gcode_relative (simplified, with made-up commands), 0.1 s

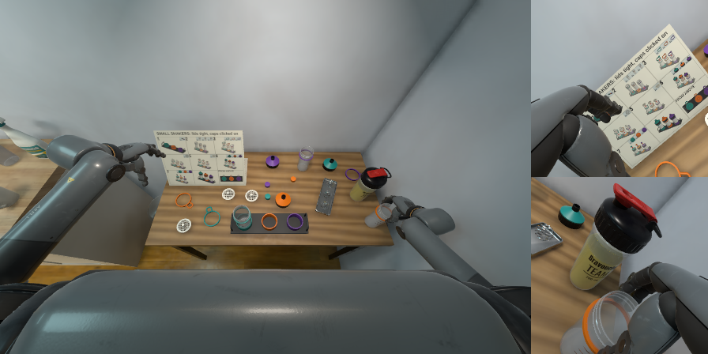R 391 -518 938, 0 -1 -100, 97 -25 0, 59, tips 17 9 124, 27 85 125, 6 84 125, -13 40 59. L 468 390 1154, -1 0 -100, -100 9 1, 96, tips 17 13 122, 29 -106 123, 6 -107 125, -18 -107 121. Base. Head 0 58. Camera 119 0 1656, 53 0 -85, 0 -100 0

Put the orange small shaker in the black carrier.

T1 G91 G1 X0.3 Y15.1 Z7.8 A0.0 B0.0 C2.4 S44.5
